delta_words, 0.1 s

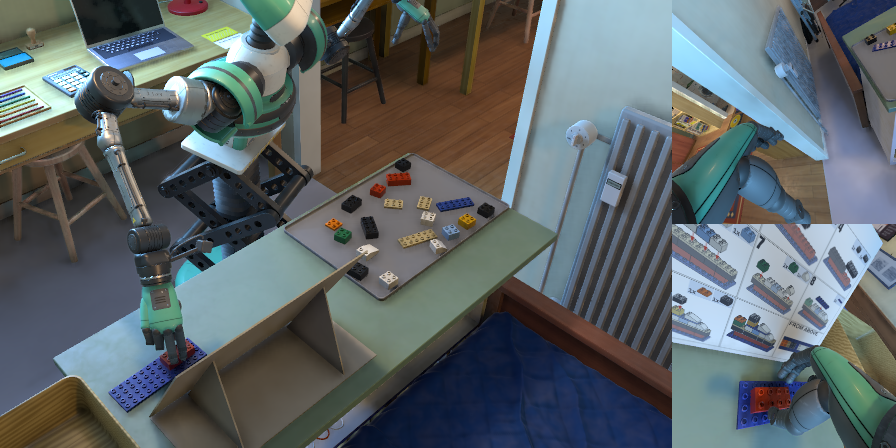R -304 1064 898, 0 100 -2, 28 -2 -96, 42, tips 15 19 125, 23 75 126, 6 75 125, -10 40 66, -22 39 60. L 244 901 1933, 0 100 0, -92 0 38, 96, tips 15 12 123, 21 -106 124, 4 -106 125, -13 -107 122, -28 -104 102. Base. Camera 1115, 1 64 77, 100 -1 0

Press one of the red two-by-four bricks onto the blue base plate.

R left 1 down 1 away 1 tipaway 1 ccw 9 open 1t500500500i500500500m500500500r500500499l500500500 L right 0 B500500500
